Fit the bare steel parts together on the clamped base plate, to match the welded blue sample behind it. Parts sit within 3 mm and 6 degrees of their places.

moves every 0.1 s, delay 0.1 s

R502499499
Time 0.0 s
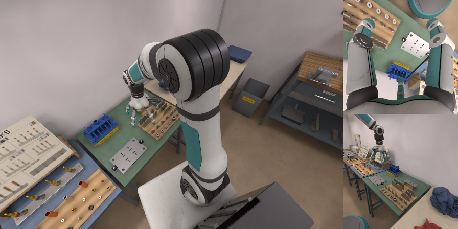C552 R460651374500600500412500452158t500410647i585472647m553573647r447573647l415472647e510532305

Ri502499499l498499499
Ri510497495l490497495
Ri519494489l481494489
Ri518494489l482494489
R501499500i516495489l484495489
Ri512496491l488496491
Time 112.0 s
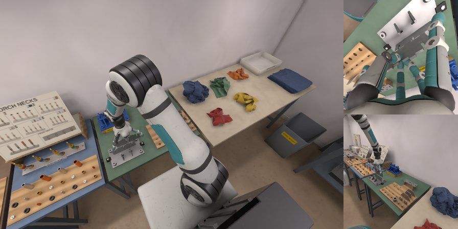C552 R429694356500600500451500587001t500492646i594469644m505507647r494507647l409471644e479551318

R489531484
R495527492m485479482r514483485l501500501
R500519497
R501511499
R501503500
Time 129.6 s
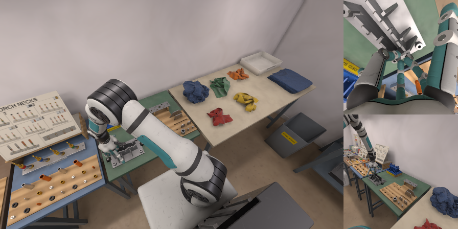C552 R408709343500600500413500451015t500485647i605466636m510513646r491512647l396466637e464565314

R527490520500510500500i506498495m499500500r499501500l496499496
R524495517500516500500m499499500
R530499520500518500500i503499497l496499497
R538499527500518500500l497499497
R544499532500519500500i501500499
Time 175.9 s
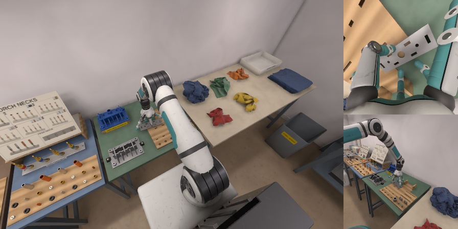C552 R459719406508599486462516591067t500470647i613463629m527537646r472539647l387463629e488584353

R500500503506500504500t500503498i497501503m495493499r505493499l504501504
R500500503506500504500t500503500i500500499m499498500r501498500l499500500
R500499503506500503500t500503501i501500499m498497500r502497500
R500499502505500503500t500502501m497496500r503496500
R500500501504500502500m495493500r505493500
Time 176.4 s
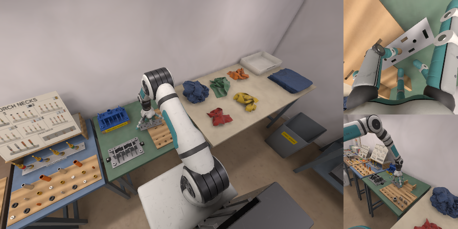C552 R458719409502600496461504592056t500477646i610464631m524533646r475535646l388464630e489580352

R501499501502500501500m494492500r506491500
Ri502499498m493491500r507491500
R501499500m493491500r507491500
Rt500502500m500500499r501500500
Rt500505498i499500500m499499499r501498499l501500500
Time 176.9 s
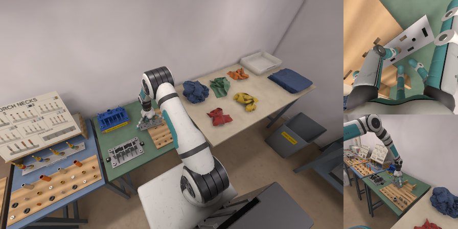C552 R458720409500600500461500592036t500478647i612464630m516522646r483523647l388464630e489579351

Rt500499500i501500499m499498500r501498500l499500499
Rm498498501r502496500
Rt500497501m498497501r502497500l497499497
Rt500501500m500500499r501499500
Rt500505498i501500499m498497498r502498498l499499499
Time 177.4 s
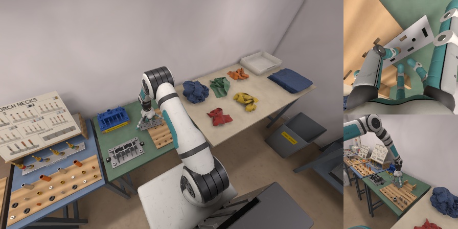C552 R458720409500600500461500592031t500478647i611464631m514520647r485520646l390464632e489579351

Rt500499500i502499498m499499500r501498500l497499497
Rt500501499i502499498m499498500r501498499l498499498
Rt500504498i500499500m498497499r502497499l501500501
R501499500t500506497i495501504m497496498r503497498l505502504
R500502502t500503499i493502506m498498499r502498499l507502506
R499506504t500494503i504499496m502502502r499502502l496499496
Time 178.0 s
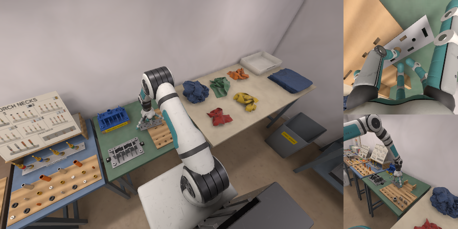C552 R458720409500600500461500592022t500483644i609464633m512516645r488516645l391465633e489579351

R500509503500500501500m502503502
R501509501t500495502i504499497l496499496
R501504500i504499496l496499496
hold
Rt500502500m500499500r501499500
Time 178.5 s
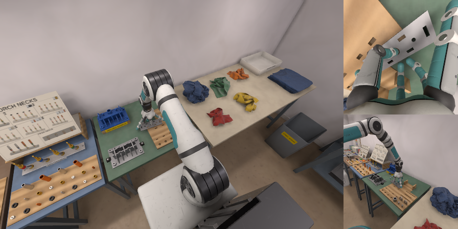C552 R457723411500600500461500592028t500478647i610464631m513518646r487518647l392465633e489583353

Rt500501500
Rt500503499i497501503m499498499r501498499l498499498
Rt500502500i501500500m499498500r501498500l496498496
Rt500502499i499500501m499499499r501498499l497499497
Rt500500501i501500499m500500501r500500501l496499496
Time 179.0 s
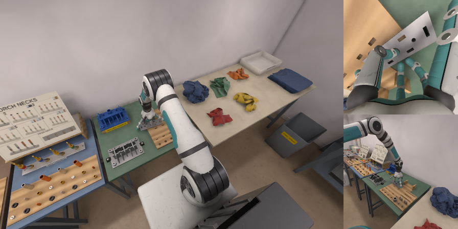C552 R457723411500600500461500592024t500480646i613463629m512516646r488516646l391465633e489583353

R501500500501501500500t500501500m499500500r500499500
R500500499501503500500t500502499i500500499m499499499r501499499l498499498
R498499497500506500500t500501500i503499497m499500500r500499500l496498496
R496499496500510500500t500499501m500500501
R495499496500513500500i504499496m500500501
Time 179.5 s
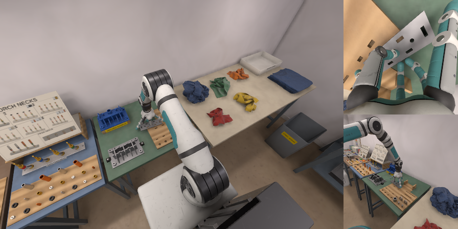C552 R457724410500600500467500595022t500482646i609465633m511516646r488516646l391464633e489583352

R494499495500515500500i504499496l496499496
R494499495500515500500
R494500495500515501500
R494500495500515501500t500499500
R496499496500512500500t500498500
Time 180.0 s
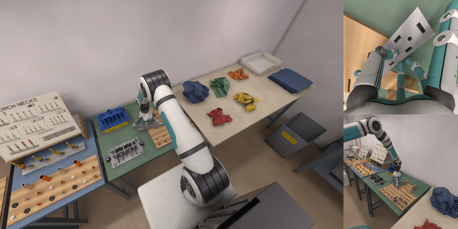C552 R453724408500600501494499600023t500481647i610465632m511516647r489516647l390464632e487582351

R497499497500508500500t500497500m501501500r499501500
Rt500495501m502502500r498503500
Rt500495501r497503500
R501500499t500495501r498502500
R501499499
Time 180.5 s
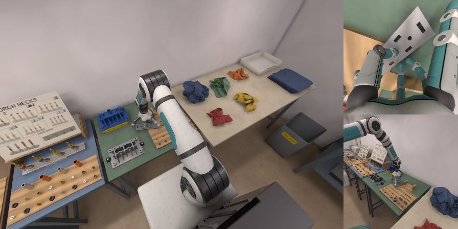C552 R452723407500600500504500600028t500478646i610465632m513518647r487518647l390464632e486582351

R501496499
R501492499t500495501m502502500r499501500
R501491495t500493500m504505500r497504500
R501491490t500493500m505507500r495507500
R501494489t500493499m506509500r494509500
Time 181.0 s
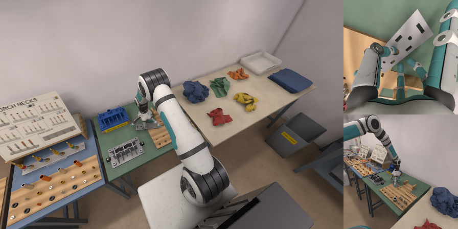C552 R452721406500600501504500600038t500471647i610464631m515521646r485521647l390464632e486580350

R501496492500501500500t500492500m507510500r493509500
R501498495t500490500m507510500r493510500
R501499498t500490500m507509500r494509500
Rm504506500
hold
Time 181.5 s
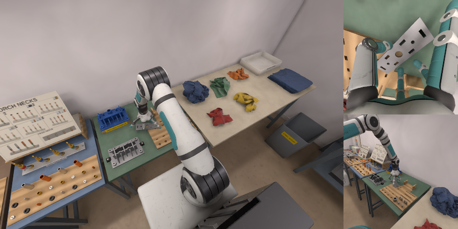C552 R452720403500600501505499600069t500457647i611464631m525534647r475534647l390464632e486577348

hold
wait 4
R501500499500498500500
R500501499500496500500
R500501500500494500500
R500502500500493500500
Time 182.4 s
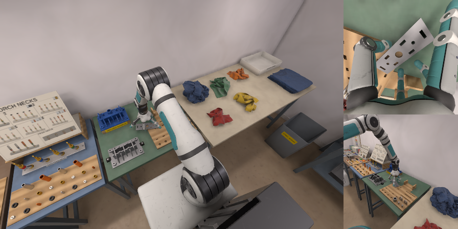C552 R452720403500600500502500600073t500455647i611464631m526536647r474536647l390464632e486578348

R500503499499493500500
R500503499499493500500
R500505500500494500500
R500508500500496501500
R500509499500498501500
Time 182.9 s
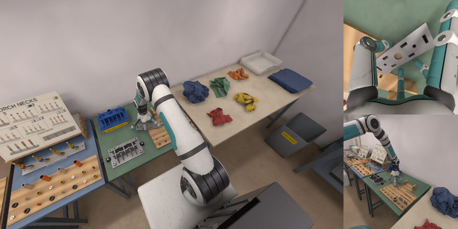C552 R451722403500600500489500599073t500455647i611464631m526536647r474536647l390464632e485580349

R501509499
hold
hold
R501499500t500502500i502499498m499499500r501498500l497499497
Rt500505500m497496500r503496500
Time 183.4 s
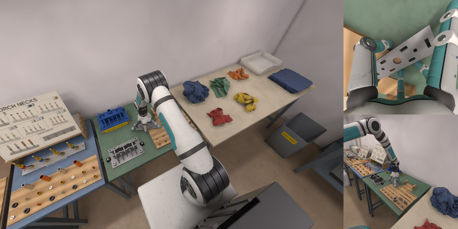C552 R451726402500600499488500599073t500455647i611464631m526536647r474536647l390464632e484582350

Rr503496500
Rt500505500m497496500r503496500
Rt500505500m497496500r503496500
Rt500502499m499499499r501499499
Rt500506498i500500499m497496498r503496498l499500499
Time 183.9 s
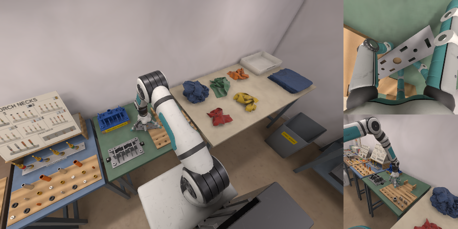C552 R451726403500600499488500599062t500461647i611464631m523532647r477532647l390464632e484583350

Rt500510496i497501503m496493497r504493497l503501502
Rt500511497i494502505m495492498r505492498l506502505
R502495500t500511497i494502505l506502505
R502490500i494502504r504492498l504501503
R501488500i495501504
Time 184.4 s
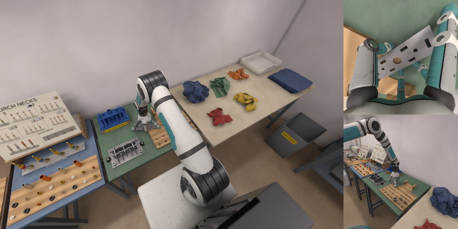C552 R451725402500600499488501599060t500462646i604466637m522531646r479531646l398467638e485582350

R501489499i496501503m497492497l502501501
R501491499t500511496i495502503
Ri498501501r503492497l502501502
Rm499492498r502492497l505501503
Ri497501501
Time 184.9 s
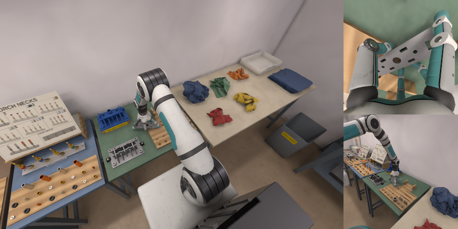C552 R451722402499600499488500599059t500462647i598468641m521531646r479530646l401468640e485579349

Ri496501502l502501501
Ri495502503l502501501
Ri495502503
hold
Rm499492498r501492498l502501501
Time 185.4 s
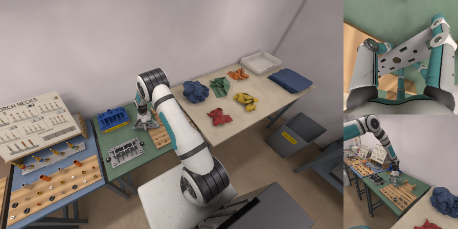C552 R451722402499600500488500599059t500461647i592470644m521531646r479530646l405469643e485579349

hold
hold
Ri499500500l502501501
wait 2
R501492500i499500500m500491498r501491498l502500501
R500486498
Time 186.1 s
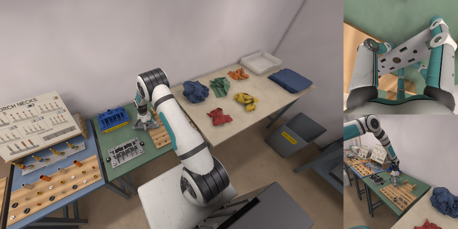C552 R451722402499600500488500599059t500461647i590471645m521531646r479530646l408470644e485579349

R494481488500499499500
R487479476500497498500
R480479467501493498500
R477481462501490497500
R476483459501490497500r500491497l501501500
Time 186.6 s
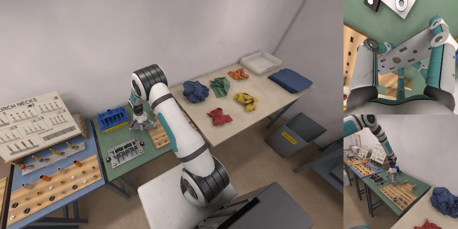C552 R446714394501600500482500598059t500461647i590471645m522530646r479530646l409470645e483571342

R476483459501490498500
R476483459500491498500
R475483459500491497500l501500501
R475484458500491497500
R476484458501490497500
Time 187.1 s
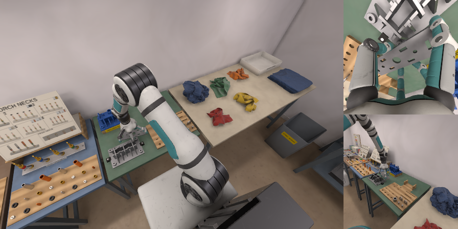C552 R432705372506600503465499594059t500461647i590471645m522530646r479530646l410471645e475563328

R478488461501490497500
R480494465500490498500
R484504474500494499500
R489511482m499497499r501491497l499500499
R495513490
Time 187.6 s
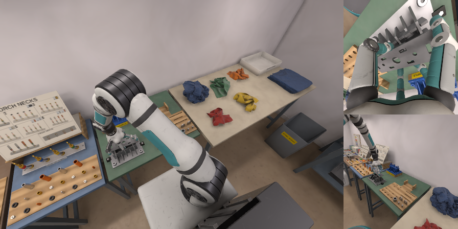C552 R420702353510599506450500586058t500461646i590471644m522526645r477530646l411471646e469560317

R500509496
R502503499t500512496m499498500l501500500
R502499500
hold
hold
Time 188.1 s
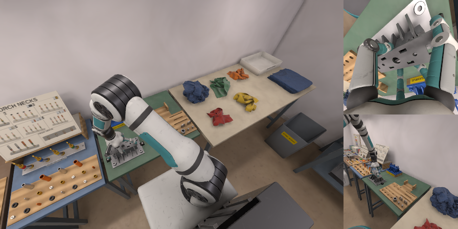C552 R419707350510599506450500587058t500462646i590471644m522527646r477530646l411471645e466563316

hold
hold
Rm498498499r503490497
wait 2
R500498499500499496500
R500499499500498492500
R499500499500498489500
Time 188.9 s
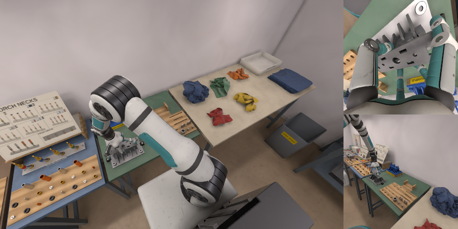C552 R419707350514599506449502586058t500462646i591471644m521528646r476530646l411471645e465564316

R499501499501498489500
R500502498501498493500
R501503499m498499499
hold
hold
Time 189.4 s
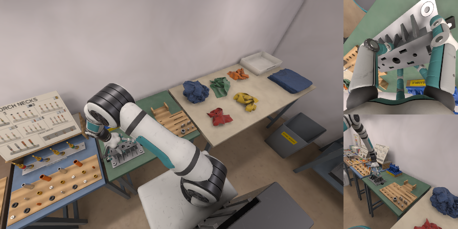C552 R419709350526596507447508585058t500462646i591471644m521528646r476530646l411471645e461570316

R501498499
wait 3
Rr505490497
hold
hold
R501499500500500499500
R501501500
R501502499500499499500
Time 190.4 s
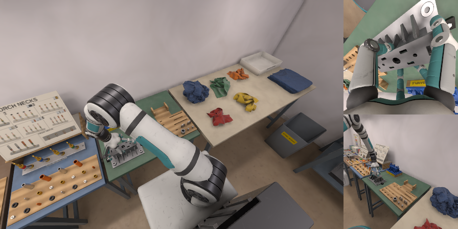C552 R419710350526596507447508585058t500463646i591471644m520529646r477530646l411471645e460571316

R501503499
R501503499
R501502500
Rm500500501
hold
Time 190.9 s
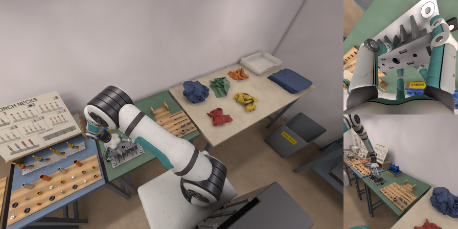C552 R418712350527596508447508584057t500463646i591471644m519528645r477530646l411471645e459572316

hold
hold
Rm502501501r506489496
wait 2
R502501499t500506498m501500501r503494498
Rt500499500i499500500m499500500r500500501
Ri499500500m500501500r500501500
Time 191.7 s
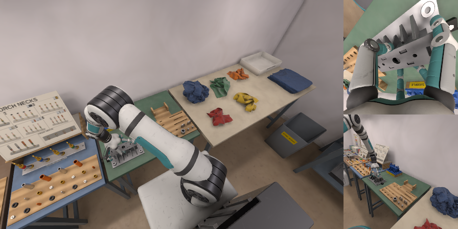C552 R418712350526596508446508584057t500462646i591471644m519528645r477530646l411471645e459572316

Ri501500500m501501501r499501500
Rt500500499i501500500m502502501
Rt500499500m503502501r499501500
Rt500495500i501500500m506506501r497504500l498499499
Rt500491500i511496494m511512502r495507500l488496494
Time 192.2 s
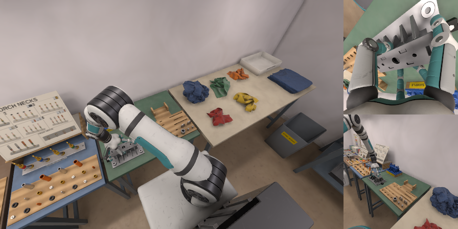C552 R418712350526596508447508584059t500460646i591471644m518528644r476532647l411471645e459573316

Ri513495492m513515503r496506500l484495491
Rt500496500i513495491m514516503l485495490
Ri511496491m514516503l489497492
Ri509497493m513516503r500501500l491497493
R501496500i506498495m500500501l494498495
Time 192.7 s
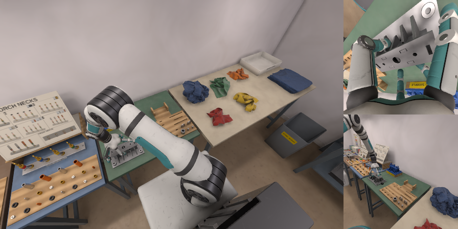C552 R418712350526596508446508584083t500451646i606465635m531542646r471538647l394465635e459573316

R501489500m495494500l497499497
R503478500i501500499m494493500
R507466502m496496499
R518464506500501501500t500503500m499499500r502497500
R534472511499502502500t500507500m498498500r504494500
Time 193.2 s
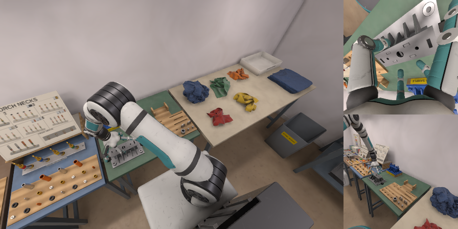C552 R420704351527596508446508584082t500451646i612464630m530540647r471539647l390464631e463567315

R545484516499502503500t500510500m496495500r506492500
R550495518499503504500t500511500m494492500r507491500
R551502518499504504500t500511500m493491500r507491500
R551505517499504504500t500505500m493491500r503496500
R551507517500503504500t500505500r503496500
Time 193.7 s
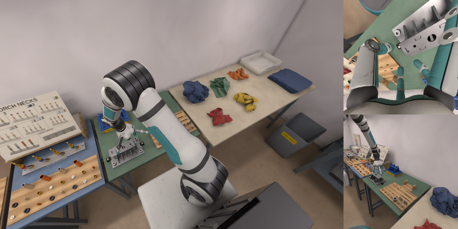C552 R442697359521598505450506586058t500465647i613464629m524533647r479529647l390464632e477554319

R552507518500503503500m497495500
R552507518500503503500t500501499m499499499r501498499
R551507518500503504500t500505498i498500502m497496498r503496498l499500499
R551507517500503504500t500499500i500500499m499500500r501500500l498499498
R551507517499503503500t500503499i499500501m498497499r502498499
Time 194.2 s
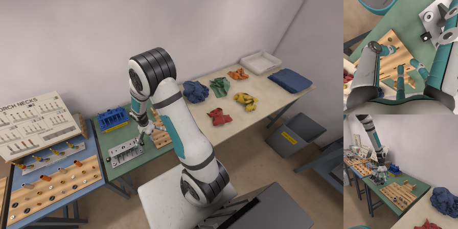C552 R468702368514599503455504589045t500470646i612464629m519526646r482524646l390464632e491550328

R551507517499503503500t500505498i497501503m497495498r503495498l501500500
R551508517500503503500t500509497i495502504m495493497r505493497l505502504
R552508517500503503500t500506498i493502506l507502505
R551507518500503504500t500494503i504499496m502503502r497504502l497499498
R550507518500503504500l493498494
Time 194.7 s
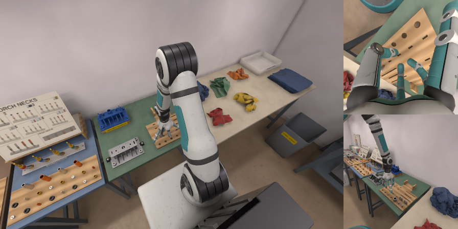C552 R495706378507600501460502591029t500478643i606465635m514519644r487518644l397466638e506551337

R549507517500503504500i504499496r496506503
R544509515500503503500
R535510512500502502500i502499498
R523510508i505498495l496499497
R512510503
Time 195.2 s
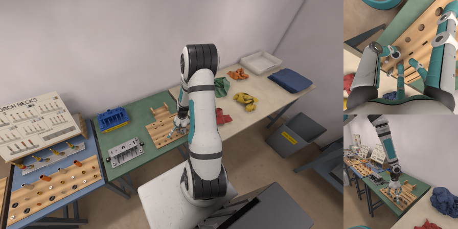C552 R519711387500600500464500593043t500470647i607465634m517524646r483524647l394466636e522556345

R504507500l496499496
R501503499i502499498l496499497
Ri502499498l496499496
hold
Rl497499497
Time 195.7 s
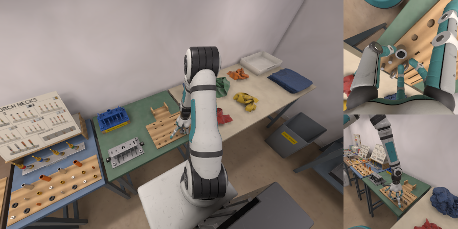C552 R522714388500600500464500593043t500470647i608465633m517524646r483524647l391465632e524558348

Ri504499496
hold
R500499499
hold
hold
R500499499
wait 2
R500504498
R500509498
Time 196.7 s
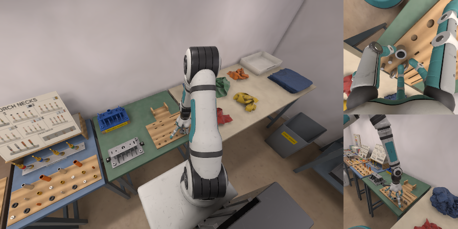C552 R522714388500600500464500593043t500470647i608465634m517524646r483524647l388464630e524558348

R500514499
R500516499
R500514499
R500510499
R500505499
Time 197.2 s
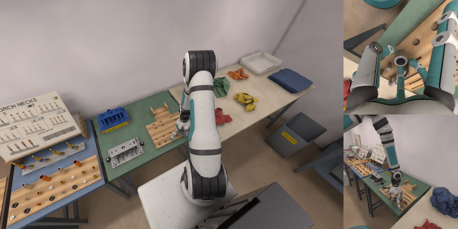C552 R521721387500600500464500593043t500470647i608465634m517524646r483524647l388464630e524563352

hold
hold
Rt500502500i505499496m500499501r501498500
Rt500505500m498497501r503496500
Rt500505500m497496500r503495500
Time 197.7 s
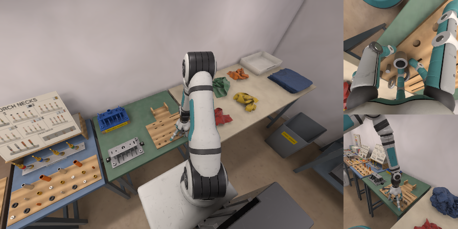C552 R521723387500600500464500593043t500471647i608465633m517524646r483524647l388464630e523565353

Rt500505500i503499497m496495500r503495500
Rt500505500m496495500r503495500
Rt500505500m497496500r504495500
Rt500505500m496495500r500500499
Rt500500499m498497500
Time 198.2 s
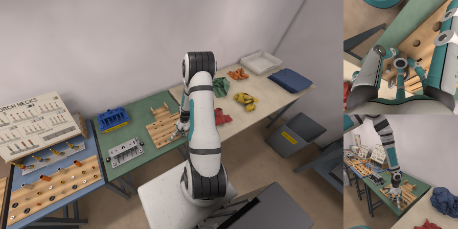C552 R521723387500600500464500593028t500478647i611464631m513518647r486518648l388464630e523564353

Rt500504498i501499499m498497498r504495498
Rt500507496i498500501m496495496r506492497l506501505
R501499500t500505498i496501503m498497497r504494498l506502505
R501493499t500506498i495502504m497497498l506502505
R498487498t500507497i494502505m497496497r504494497l506502505
